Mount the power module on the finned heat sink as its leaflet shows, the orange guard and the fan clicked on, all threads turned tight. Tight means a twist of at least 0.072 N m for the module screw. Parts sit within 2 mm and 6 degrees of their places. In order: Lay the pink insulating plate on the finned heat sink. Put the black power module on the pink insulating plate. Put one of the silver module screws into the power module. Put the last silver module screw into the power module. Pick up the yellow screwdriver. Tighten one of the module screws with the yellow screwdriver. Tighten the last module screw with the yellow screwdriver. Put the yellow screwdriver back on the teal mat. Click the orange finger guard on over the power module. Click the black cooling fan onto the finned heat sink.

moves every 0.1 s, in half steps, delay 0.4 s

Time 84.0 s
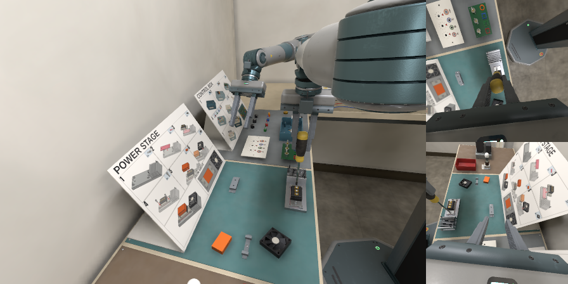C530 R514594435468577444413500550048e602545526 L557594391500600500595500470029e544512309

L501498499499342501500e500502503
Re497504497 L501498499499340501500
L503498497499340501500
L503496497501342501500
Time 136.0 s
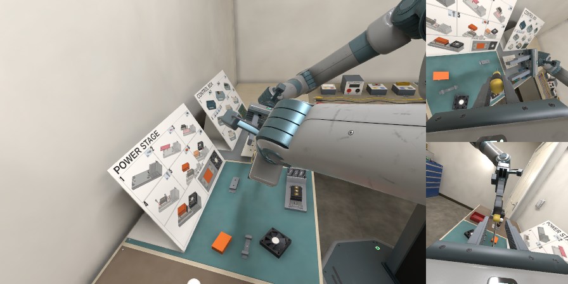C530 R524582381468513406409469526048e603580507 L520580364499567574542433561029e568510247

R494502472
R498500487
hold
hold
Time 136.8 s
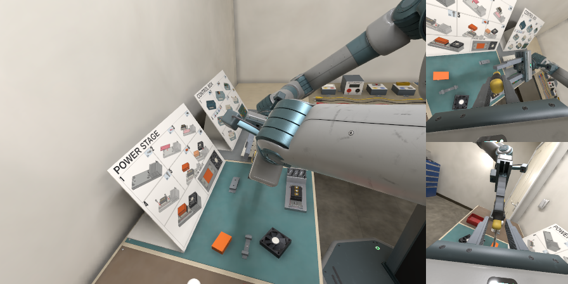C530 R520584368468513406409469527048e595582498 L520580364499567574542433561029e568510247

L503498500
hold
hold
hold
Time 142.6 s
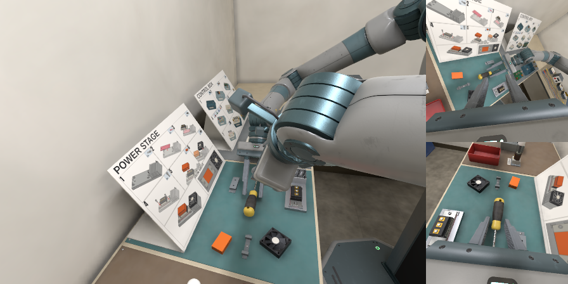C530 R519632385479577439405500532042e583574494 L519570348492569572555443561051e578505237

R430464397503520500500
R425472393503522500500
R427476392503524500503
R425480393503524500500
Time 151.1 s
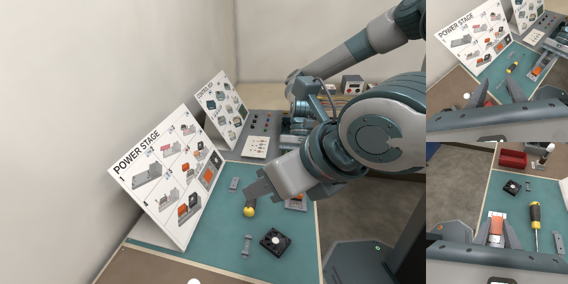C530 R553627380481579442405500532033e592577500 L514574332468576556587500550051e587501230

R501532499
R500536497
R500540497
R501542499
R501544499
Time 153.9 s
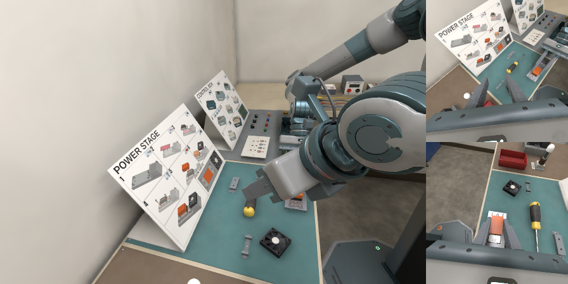C530 R553627379480579441405500532033e592578500 L514574332468576556587500550051e587501230

hold
hold
hold
hold
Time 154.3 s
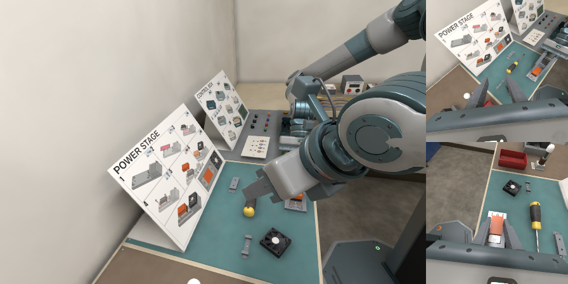C530 R553628379480578441405500532044e593578500 L514574332468576556587500550051e587501230

R501480501
R500462497500500500505e480482497
R488446480500504500500e463482481
R476442459501508499510
R454452430501520499500
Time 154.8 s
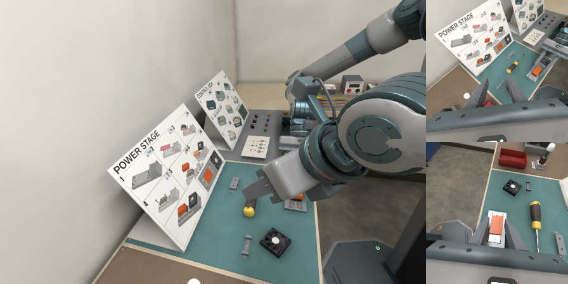C530 R553628379481578441405500532044e593578500 L514574332468576556587500550051e587501230

R437464407503534500509
R424476392503544500500
R418482383504550499509
R415488383504552499500
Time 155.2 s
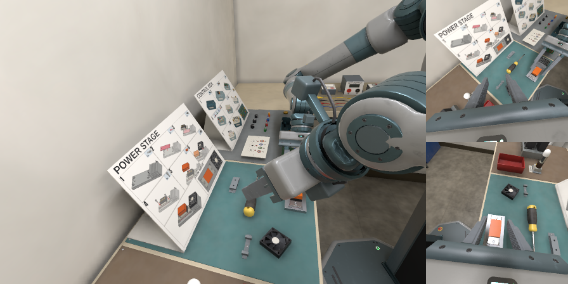C530 R552622377480579442406500533058e589576498 L514574332468576556587500550051e587501230

R420494385504552499500
R428510399503546500500
R441524414501536501500
R461536445
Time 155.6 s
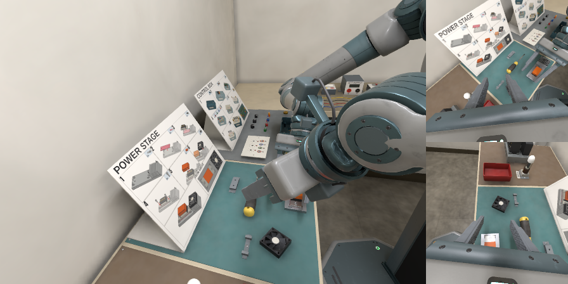C530 R541618362470580448414501550076e579582479 L514574332468576556587500550051e587501230

R480538472
R493528493
hold
hold
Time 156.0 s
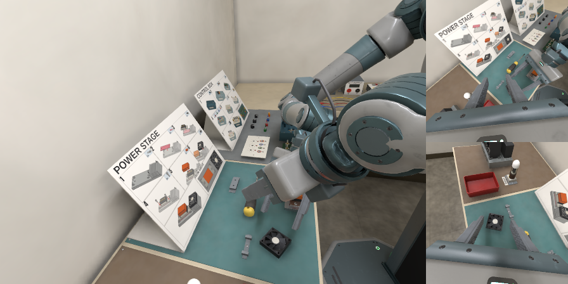C530 R529618346459581458429500570076e573587454 L514574332468576556587500550051e587501230

hold
hold
hold
R503520503e503502503
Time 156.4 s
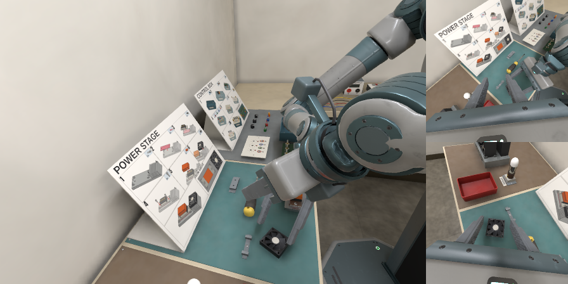C530 R526623342457581460432500573076e574589449 L514574332468576556587500550051e587501230

R503540503500502500500
R503554503
R501554501
R503544503
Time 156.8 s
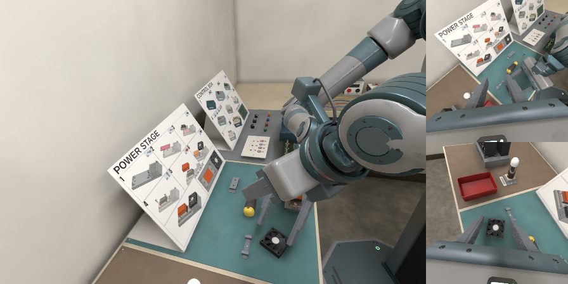C530 R526624342457581460432500573076e574589449 L514574332468576556587500550051e587501230

R503534503
R503520503
hold
hold
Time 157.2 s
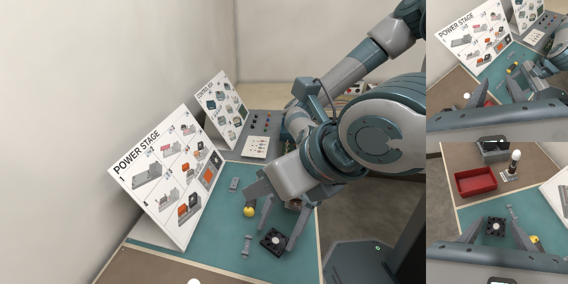C530 R526629342457581461432500574076e576591449 L514574332468576556587500550051e587501230

hold
hold
R501498501500500500474
hold
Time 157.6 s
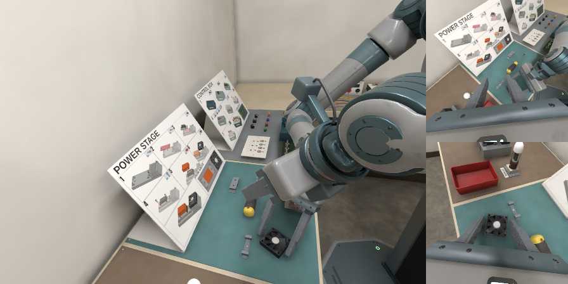C530 R526635342457581460432500574076e578593450 L514574332468576556587500550051e587501230

hold
hold
hold
hold
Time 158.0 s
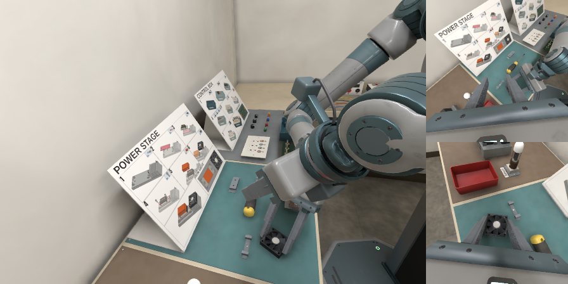C530 R526635342457581461432500574059e578593450 L514574332468576556587500550051e587501230

R501484501
R503468503
R506440511
R514420525499498499500
R532416556500488500500
R552426587500480500500
R565444614500472500500
R573460628500466500500e526456657
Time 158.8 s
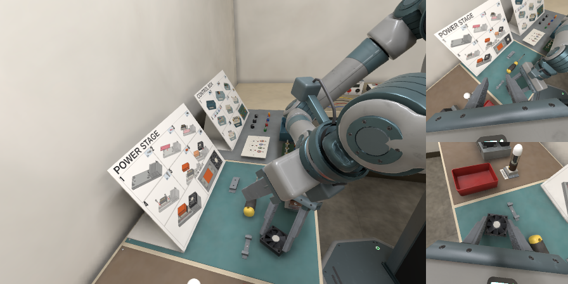C530 R526632342457581461432500574059e577592450 L514574332468576556587500550051e587501230

R578474635500464500500e538450666
R579482636500464500500e550442669
R582488636501464499500
R582490636500462497500
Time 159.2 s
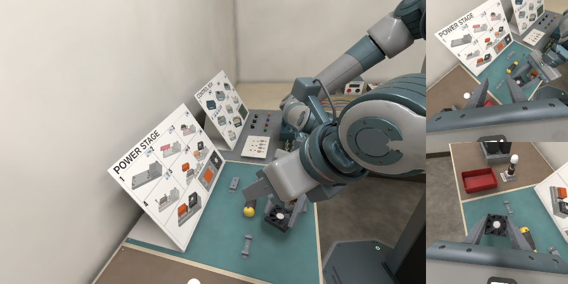C530 R532620352460581457427500568059e576587462 L514574332468576556587500550051e587501230

R583492638500462497500
R582498636499464499500
R572510624500472500500
R560524604500480500500
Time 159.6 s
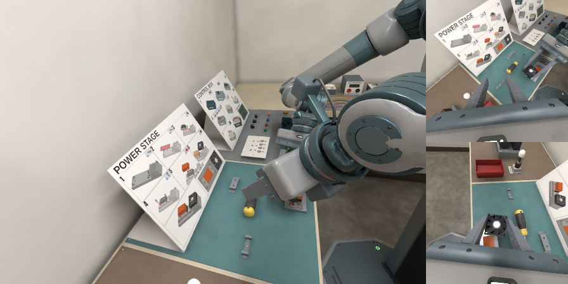C530 R544617373468581451416499554059e583580487 L514574332468576556587500550051e587501230

R542532569
R524534538
R510524515
hold
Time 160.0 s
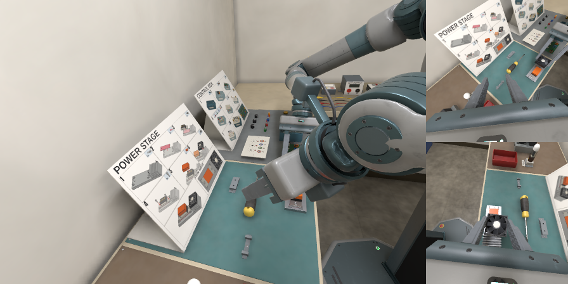C530 R556616393478581445407500537059e596568510 L514574332468576556587500550051e587501230

hold
hold
R503500500
hold
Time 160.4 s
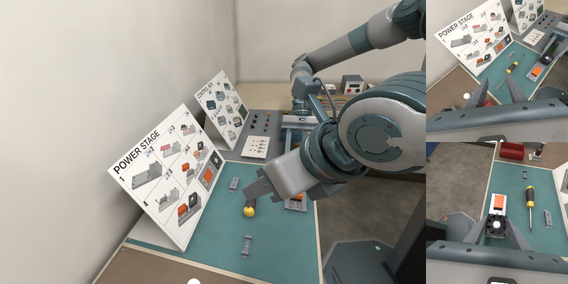C530 R561621402481581444405500532059e605565518 L514574332468576556587500550051e587501230

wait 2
R503504500
R503508500
R503514500e497500500
R503518500
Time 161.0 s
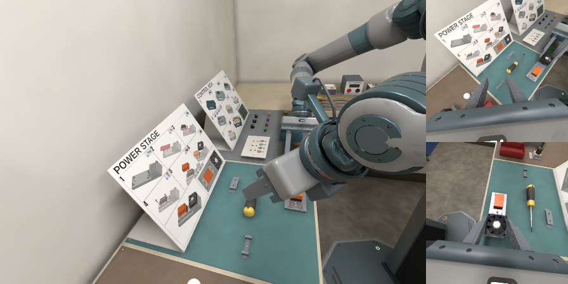C530 R561622402481581445405500532059e605565518 L514574332468576556587500550051e587501230

R501518501
R501516501
hold
R503506500
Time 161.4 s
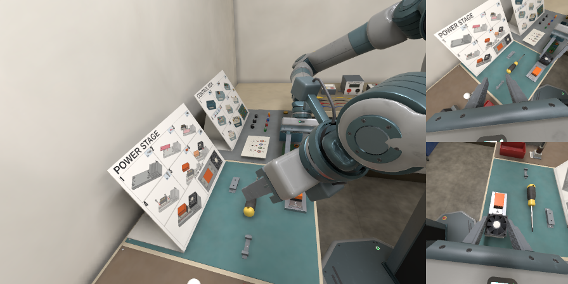C530 R561624402481581445405500532059e605566518 L514574332468576556587500550051e587501230

hold
hold
R503508500
R503516500
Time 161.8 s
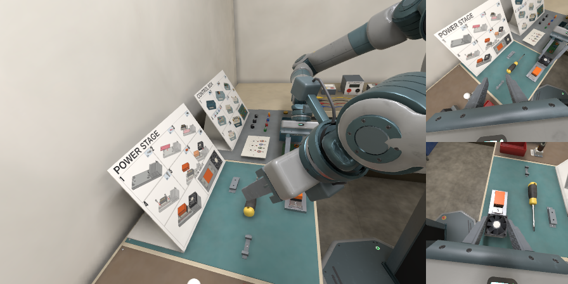C530 R561626402481581445405500532059e605566518 L514574332468576556587500550051e587501230

R501524501
R501532501
R501536501
R501540501
R501542501
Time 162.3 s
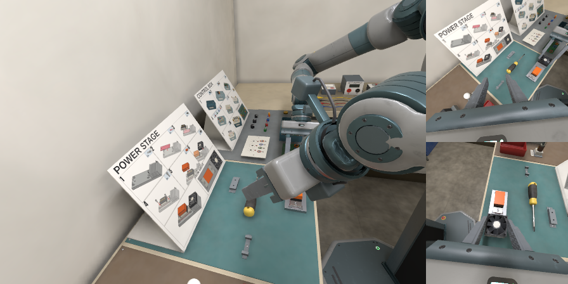C530 R561626402481581444405500532059e605566518 L514574332468576556587500550051e587501230

R501544501
R501544501
hold
hold
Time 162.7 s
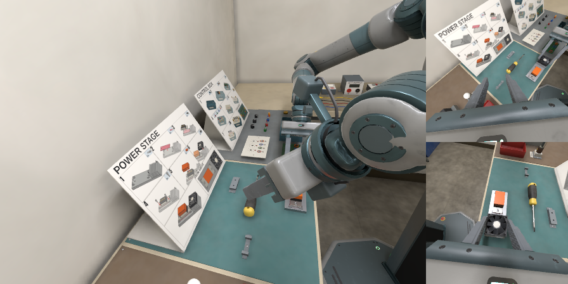C530 R561627402480579443405499532059e606566518 L515574332468576556587500550051e587501230

R503528503
R503516503
R503506503
R501500501
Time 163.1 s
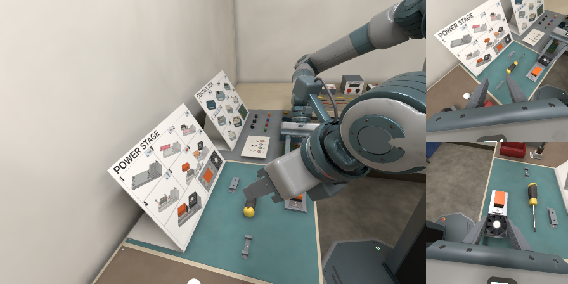C530 R561627402480579442405500532059e607566518 L515574332468576556587500550051e587501230

R501494501
R501490501
hold
hold
hold
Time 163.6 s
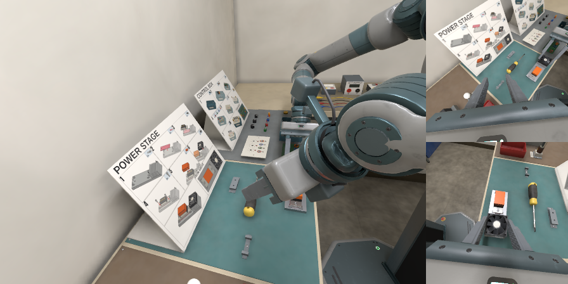C530 R561627402481580443405500532059e607567518 L514574332468576556587500550051e587501230

hold
hold
R503500500
R503504500
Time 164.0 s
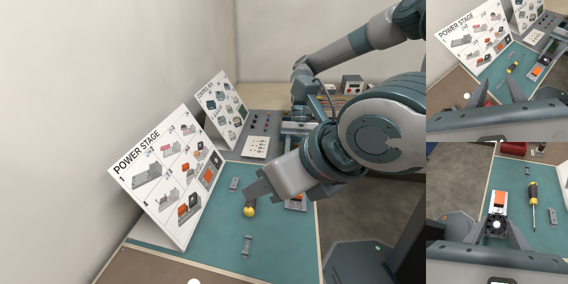C530 R561627402481581444405500532059e605567518 L514574332468576556587500550051e587501230

R503506500
R503504500500500500511
hold
hold
hold
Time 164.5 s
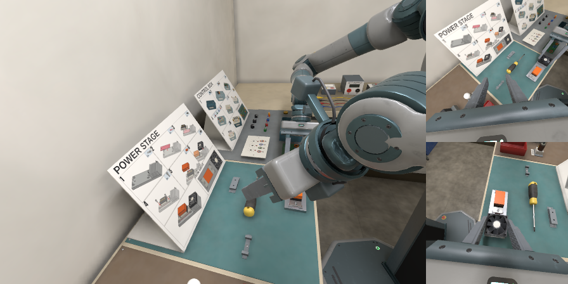C530 R561627402481581445405500532059e606567518 L514574333468576556587500550051e587501230

R501500501
hold
hold
R503480500
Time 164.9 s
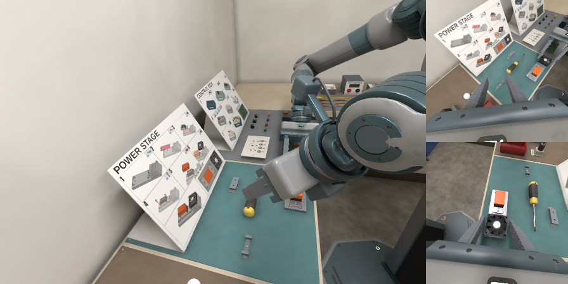C530 R561627402481581444405500532070e606567518 L514574332468576556587500550051e587501230

R503460500
R504434504
R506418511e485456516
R510400524e492438531
R515388537
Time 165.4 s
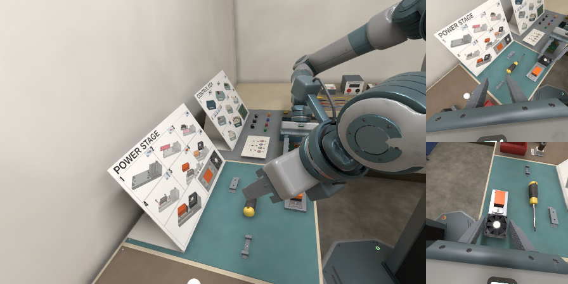C530 R561626402481581445405500532070e606567518 L514574332468576556587500550051e587501230

R517384548
R522386552
R520400551
R519416544
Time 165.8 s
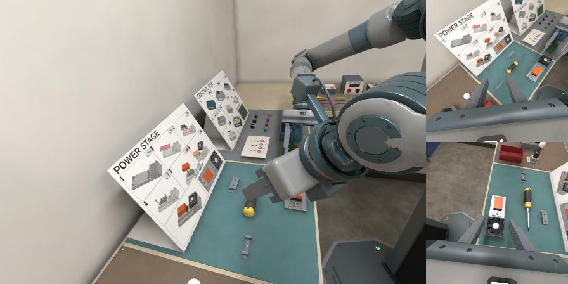C530 R561614404481581445405500532070e604561520 L514574332468576556587500550051e587501230

R512444528
R507468515
hold
hold
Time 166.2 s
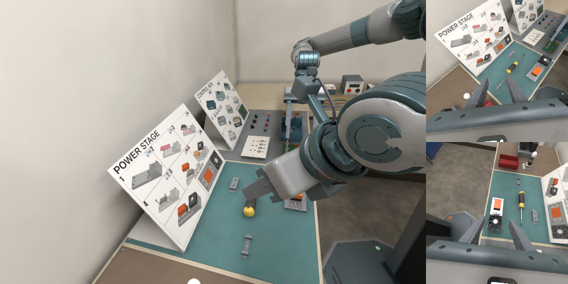C530 R564597412481581445405500533070e607549527 L514574333468576556587500550051e587501230

hold
hold
hold
hold
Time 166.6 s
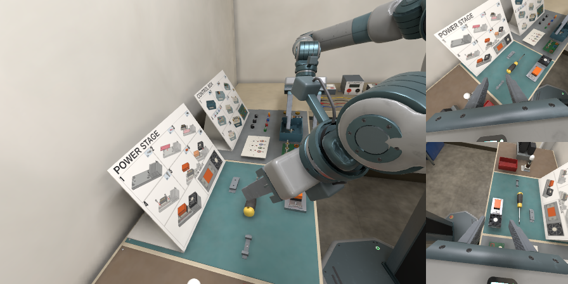C530 R565592415481581445405500532070e610543530 L514574332468576556587500550051e587501230

hold
hold
hold
hold
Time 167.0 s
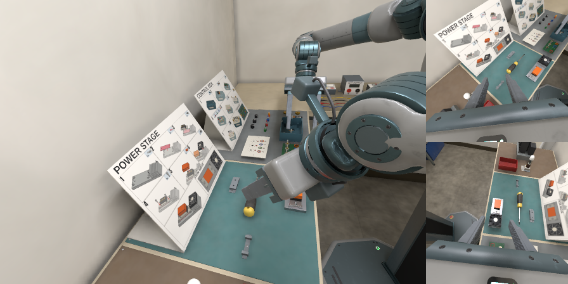C530 R565592415481581445405500532070e610543530 L514574333468576556587500550051e587501230

hold
hold
hold
hold
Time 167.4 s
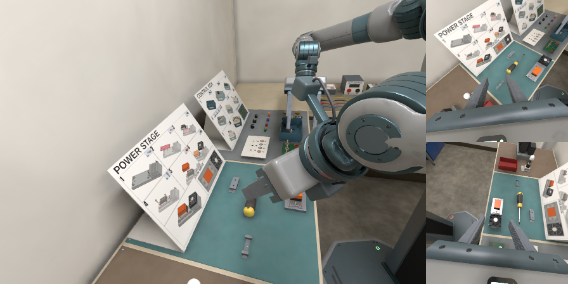C530 R565592415481581445405500532070e610543530 L514574333468576556587500550051e587501230

done
